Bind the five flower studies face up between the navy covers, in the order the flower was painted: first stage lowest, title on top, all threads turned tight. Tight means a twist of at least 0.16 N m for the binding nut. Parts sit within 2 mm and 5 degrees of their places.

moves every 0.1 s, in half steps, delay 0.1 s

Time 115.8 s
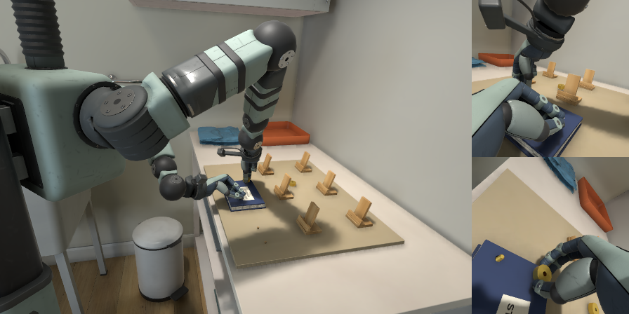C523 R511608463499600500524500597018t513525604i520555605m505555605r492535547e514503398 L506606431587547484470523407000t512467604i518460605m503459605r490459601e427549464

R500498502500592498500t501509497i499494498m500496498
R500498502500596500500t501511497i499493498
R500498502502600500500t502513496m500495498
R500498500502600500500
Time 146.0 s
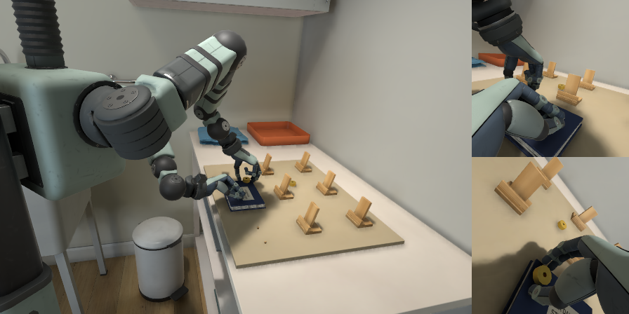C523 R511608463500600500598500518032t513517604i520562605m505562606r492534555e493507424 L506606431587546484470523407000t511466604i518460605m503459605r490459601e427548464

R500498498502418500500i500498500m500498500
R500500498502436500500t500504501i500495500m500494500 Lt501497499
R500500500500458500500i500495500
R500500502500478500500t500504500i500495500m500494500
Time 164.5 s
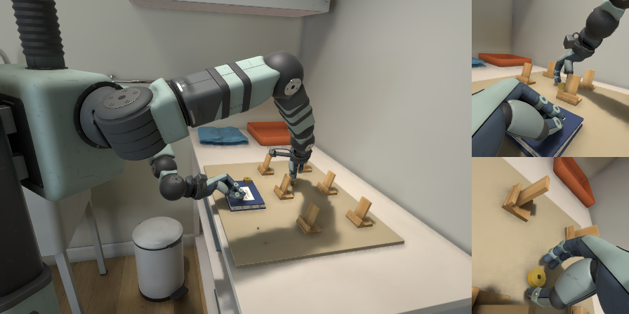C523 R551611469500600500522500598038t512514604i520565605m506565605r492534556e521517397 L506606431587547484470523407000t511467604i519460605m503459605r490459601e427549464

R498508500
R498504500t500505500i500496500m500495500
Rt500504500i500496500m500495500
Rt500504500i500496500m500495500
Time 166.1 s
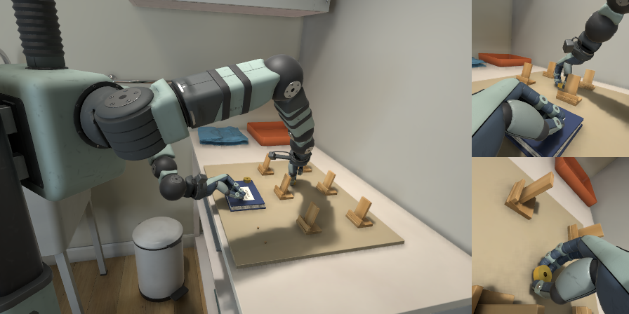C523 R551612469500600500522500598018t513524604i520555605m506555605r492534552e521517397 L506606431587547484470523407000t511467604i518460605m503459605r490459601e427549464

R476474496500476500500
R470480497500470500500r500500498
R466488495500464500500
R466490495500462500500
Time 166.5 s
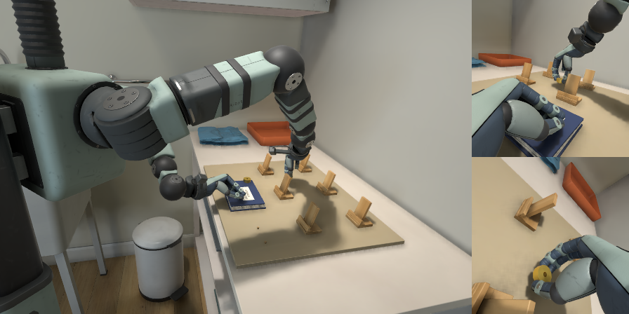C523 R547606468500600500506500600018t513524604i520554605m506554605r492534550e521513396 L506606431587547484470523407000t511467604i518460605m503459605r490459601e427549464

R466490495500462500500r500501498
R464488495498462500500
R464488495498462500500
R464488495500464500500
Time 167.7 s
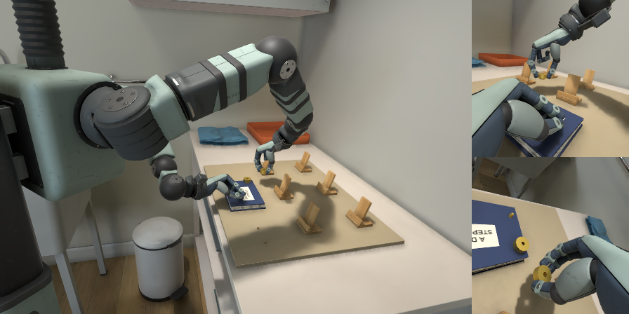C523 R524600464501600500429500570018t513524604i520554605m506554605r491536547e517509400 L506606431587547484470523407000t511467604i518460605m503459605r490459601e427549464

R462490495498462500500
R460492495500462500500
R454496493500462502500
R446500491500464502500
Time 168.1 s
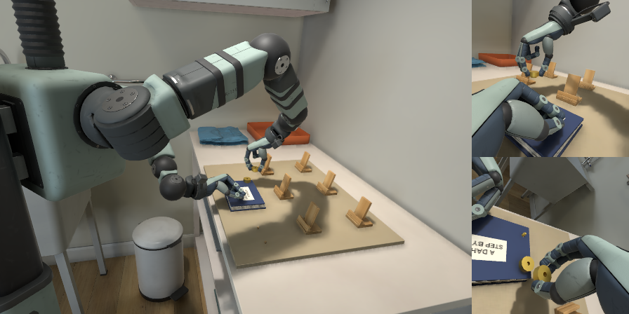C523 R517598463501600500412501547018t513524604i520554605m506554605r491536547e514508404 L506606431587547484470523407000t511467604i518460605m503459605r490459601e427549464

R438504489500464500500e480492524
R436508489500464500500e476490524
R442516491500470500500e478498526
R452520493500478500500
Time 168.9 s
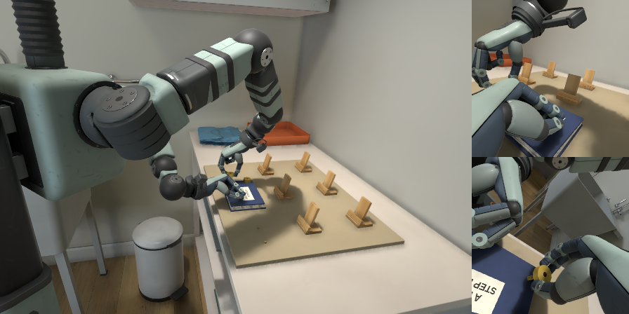C523 R497603460500600500400500510018t513524604i520554605m506554605r491536547e506506412 L506606431587546484470523407000t511467604i518460605m503459605r490459601e427549464

R500500500t500511497m499493497
Li500498500
hold
R498502500
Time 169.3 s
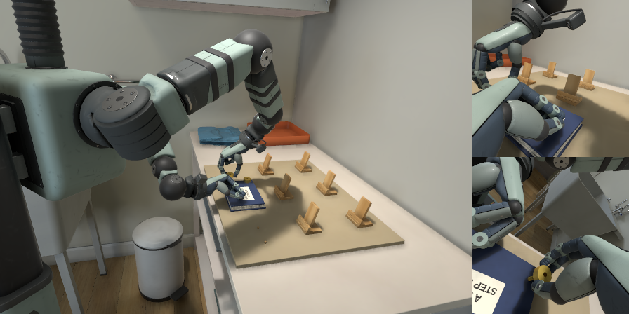C523 R497603460500600500400500510018t513524604i520554605m505554605r491536547e506507412 L506606431587547484470523407000t511467604i518460605m503459605r490459601e427549464

R500504498
R500508500
R502512500
R500512500
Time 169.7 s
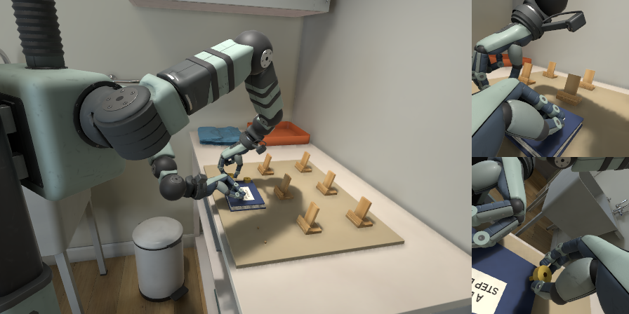C523 R497604459500600500400500510018t512523604i520554605m505554605r491536547e507507413 L506606431587547484470523407000t511467604i518460605m503459605r490459601e427549464

R500510500
R500510500
R500508500
R500506500
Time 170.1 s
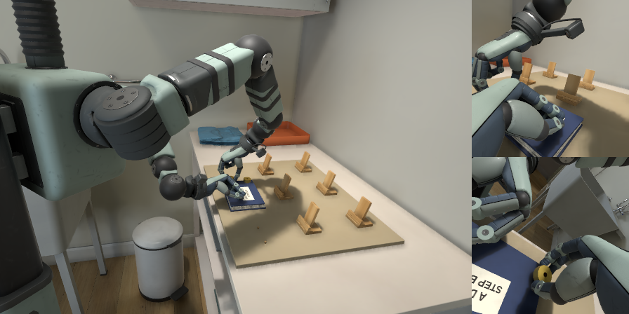C523 R497607460500600500400500510018t512524604i520554605m505554605r491536547e507509414 L506606431587547484470523407000t511467604i518460605m503459605r490459601e427549464

R500504500
hold
Rt500512497
Rt500514496i499493498m500493497
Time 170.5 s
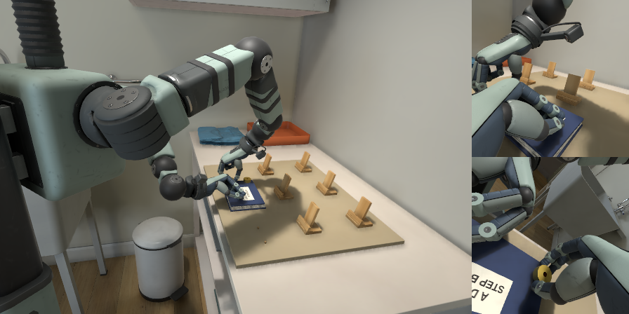C523 R497608460500600500400500510018t512524604i520554605m505554605r491536547e507510414 L506606431587546484470523407000t511466604i518460605m503459605r490459601e427549464

Rt500515496i499492498m500492497
R500500500500504500500
R500500500500518500500
R500498498500536500500t500512496m500493497
R500500498500564500500t501511497i499494498m500494498
R500500500500588500500t502512496i499493498m500493497
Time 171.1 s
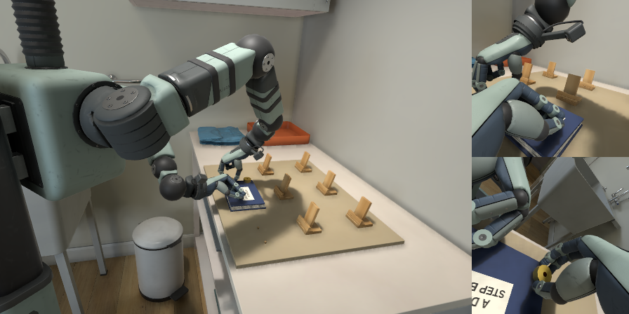C523 R497608460500600500403500523017t511524604i520554605m505554605r491536547e508508412 L506606431587546484470523407000t511466604i518460605m503459605r490459601e427549464

R500500500500600500500t502511497i499494498
R500500500500604500500t502509498i499495499m500494498
R500500500500604500500t502511498i498494499
R500500500500604498500t502512497m499493498
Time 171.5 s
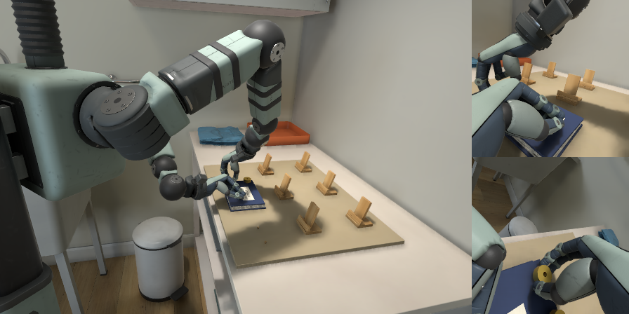C523 R497608460500600499442500581018t511524604i521554605m506554605r491536547e511502403 L506606431587547484470523407000t511466604i518460605m503459605r490459601e427549464

R500500500500602498500t502514496i498493498m499493497e480480510 Li500499500
R500500500502598498500
R500500500502592500500t501511497i499493498e455488547
R498498500500586500500t501509497i500494498m500495498
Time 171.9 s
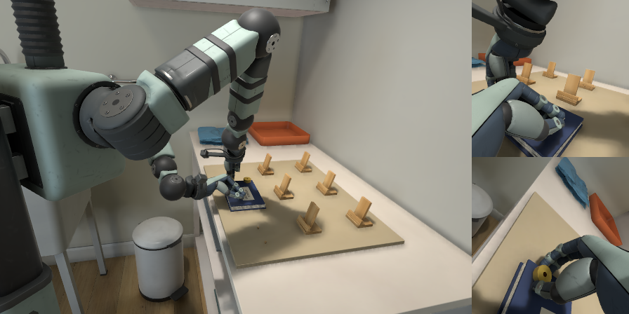C523 R497608459500600499514501599017t512524604i519554606m505554605r491536547e507497404 L506606431587546484470523407000t511466604i518460605m503459605r490459601e427549464

R498498500500582500500
R498498500502582500500t501511497i499493498m500494498
R498498500502584500500t502513497
R500498500500592500500m500493498
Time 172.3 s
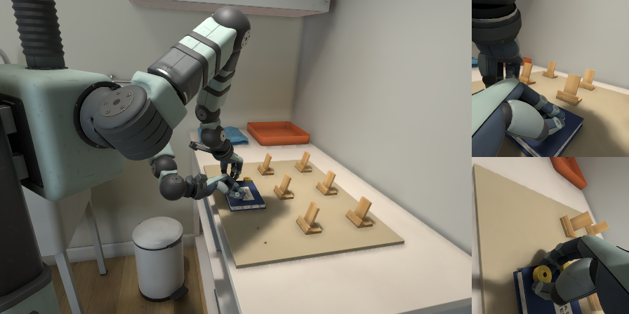C523 R497608459500600500569500573018t511524604i520554605m505554605r491536547e492496418 L506606431587546484470523407000t511466604i518460605m503459605r490459601e427549464

R500500500500598500500i499493498m500493497e457536545
R500498500500582500500t503513496
R500498500500558500500t502512497i499494498
R500500500500532500500t501505499i499497499m500497499
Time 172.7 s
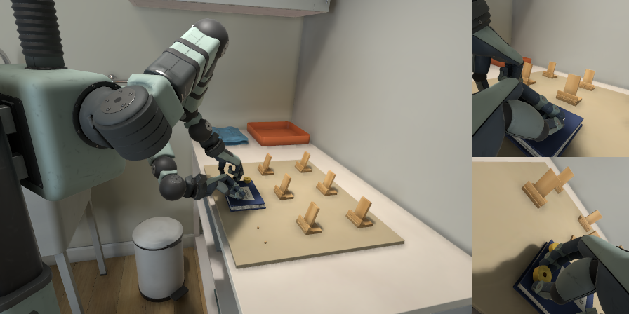C523 R497608459500600500599500516018t511524604i520554605m505554605r491536547e482502427 L506606431587546484470523407000t511466604i518460605m503459605r490459601e427549464

Rt500499500i500501500m500501500
hold
Rt500499500i500501500m500501500
Ri500501500m500501500
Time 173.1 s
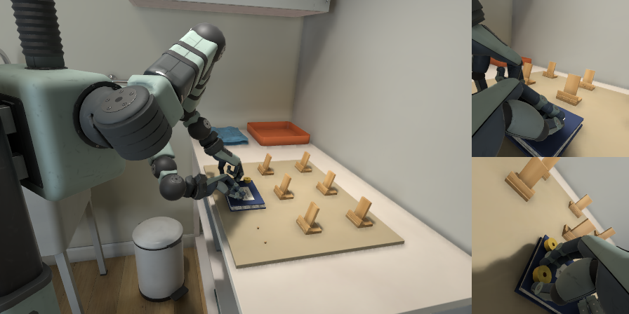C523 R497608460500600500600500503022t511522605i520556605m505556605r491536547e481504428 L506606431587546484470523407000t511466604i518460605m503459605r490459601e427549464

Rt500498500i500502500m500502500
Rt501494500i500506500m500506500r500499502
Rt501495500i500505500r500499504
Rr500499504
Rm500501500r500499505
Rt501500500r501499504
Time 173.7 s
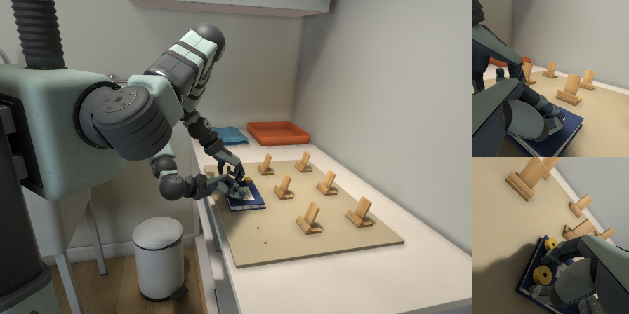C523 R497608460500600500600500503032t512517605i520561605m505562605r491535550e481504428 L506606431587546484470523407000t511466604i518460605m503459605r490459601e427549464

Rr501499504
hold
hold
R500498498500484500500
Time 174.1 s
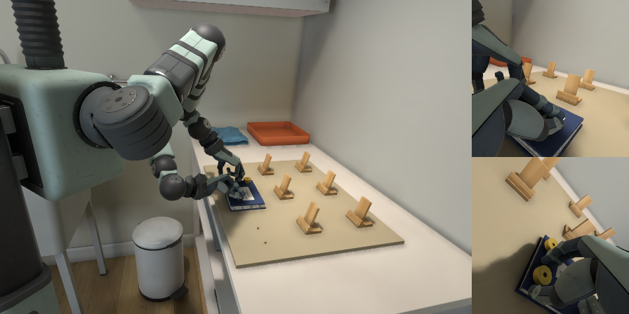C523 R497608460500600500600500503032t513517605i520561605m505562605r492534555e481504428 L506606431587546484470523407000t511466604i518460605m503459605r490459601e427549464

R500498498500462500500
R502498498500432500500
R502500498498410500500
R500500498500404500500
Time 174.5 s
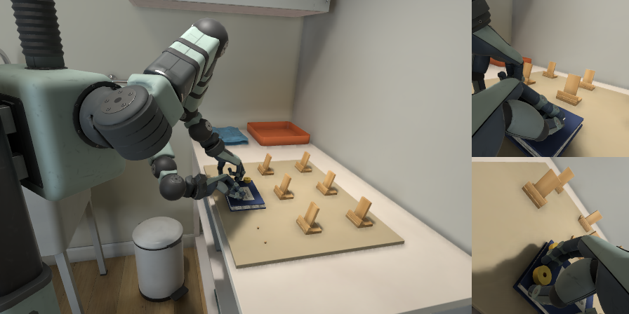C523 R497608460500600500595500531032t513517605i520561605m505562605r492534555e483500426 L506606431587546484470523407000t511466604i518460605m503459605r490459601e427549464

R500500498500406500500e559474445
R502500498500412500500e555480443
R500498500500416500500
R500498500500418500500
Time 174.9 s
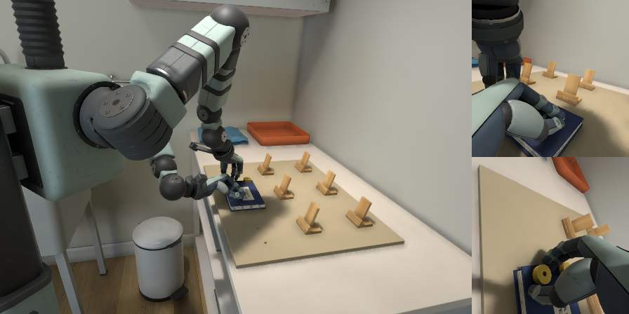C523 R497608459500600499554500584032t513517605i520561605m505562605r492534555e495495415 L506606431587546484470523407000t511466604i518460605m503459605r490459601e427549464

R502500500500412500500
R502500500500404500500
R500500502500398500500
R498500502500392500500
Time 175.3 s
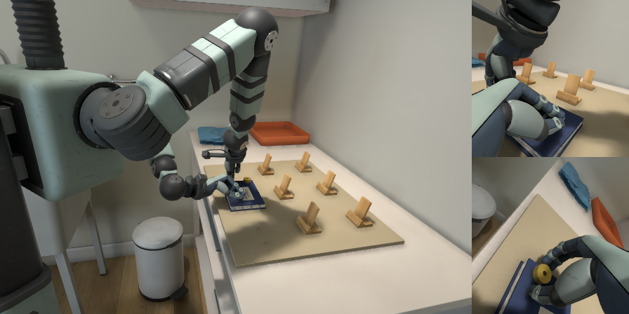C523 R497608459500600499491501600032t513517605i520561605m505562605r492534555e508498403 L506606431587547484470523407000t511466604i518459605m503459605r490459601e427549464

R498500500500390500500
R498500500500390500500
R498500500498392500500
R498500498498392500500
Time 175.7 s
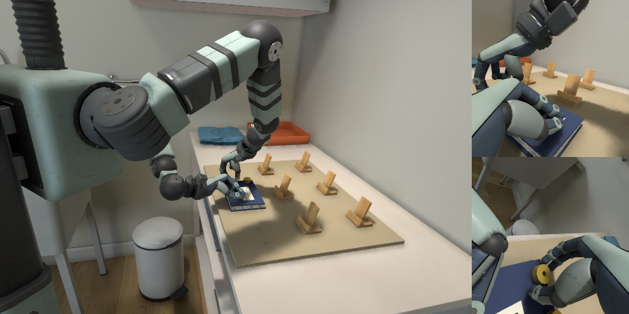C523 R497608460500600500422500562032t513517605i520561605m505562605r492534555e510504406 L506606431587547484470523407000t511466604i518459605m503459605r490459601e427549464

R498500498498392500500
R496500498498394500500t500501500i500499500m500499500
R496500498498414500500t500505500i500495500m500496500
R498498498500440500500t500506500m500495500
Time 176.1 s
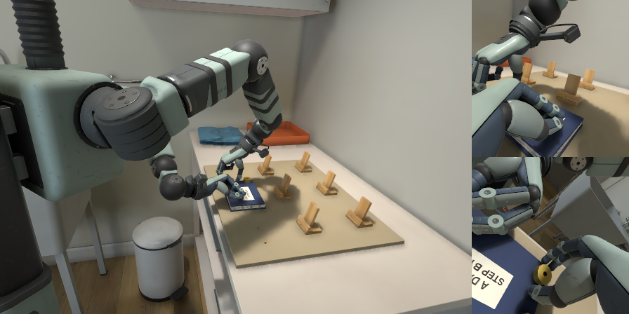C523 R497608460500600500401500487032t513517605i520561605m505561605r492534555e504513418 L506606431587547484470523407000t511466604i518459605m503459605r490459601e427549464

R500498498500468500500i500494500m500495500
Rt500505500i500494500m500495500
Rt500505500i500494500m500495500 Li500500499
Rt500501500i500499500m500499500 Lt501496500
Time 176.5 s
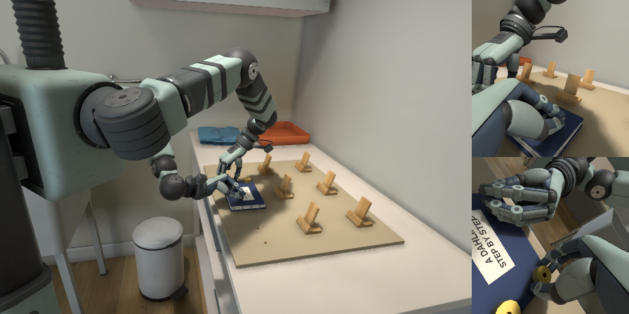C523 R497608459500600500409500459021t513522605i520555606m505556605r492534555e500516422 L506606431587546484470523407000t511466604i518459605m503459605r490459601e427549464

Rt500506498i499497499m500497499
Rt501512496i499495498m500495497r500500498 Lt501496499
R500500500500512500500t501515496i499493498m500493497 Lt501497499
R500500500500530500500t501514496i499493498r500500497
R500500500500558500500t501514496i498492498m499492498
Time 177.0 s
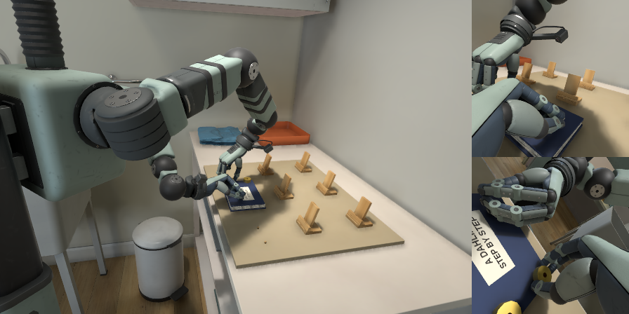C523 R497608459500600500407500462018t513524604i520553605m505555605r492534554e501516422 L506606431587546484470523407000t511466604i518460605m503459605r490459601e427549464

R500500500500586500500m499492497r500500498
R500500500502602500500r500500498e537458441
R500500500502606500500
R500500500500608500500r500500498
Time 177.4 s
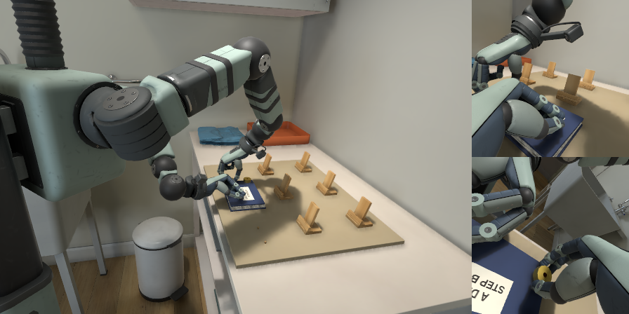C523 R497608459500600500402500519017t513524604i520553606m505555605r492534551e507509413 L506606431587547484470523407000t511466604i518460605m503459605r490459601e427549464

R500500500500608500500
R502500500500608498500r500500498
R502500500500608498500
R502500500502608500500
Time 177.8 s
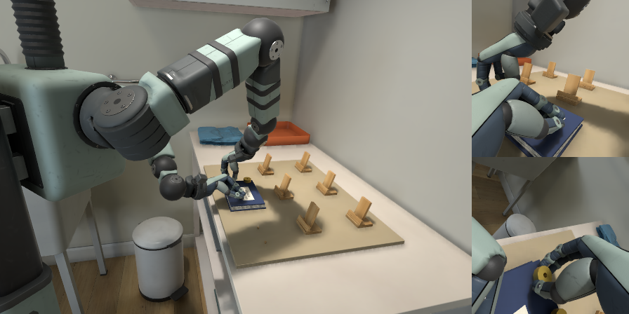C523 R497608459500600499446501584017t513524604i520553606m505555605r492534549e510501403 L506606431587546484470523407000t511466604i518460605m503459605r490459601e427549464

R502500500502608500500r499501499e474482518
R502500500500600498500e461486539
R500500500500588498500
R500500500500582498500
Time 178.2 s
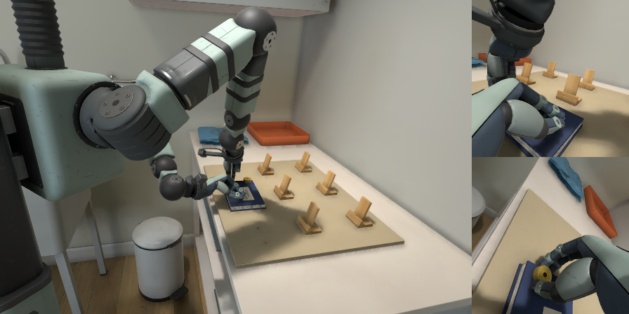C523 R497608459499600499522501598017t513525604i520554606m505555605r491535548e505497406 L506606431587546484470523407000t511466604i518460605m503459605r490459601e427549464

R500500500500586500500r500501499e435510567
R500500500500590500500
R502498498500596500500
R500498498500602498500
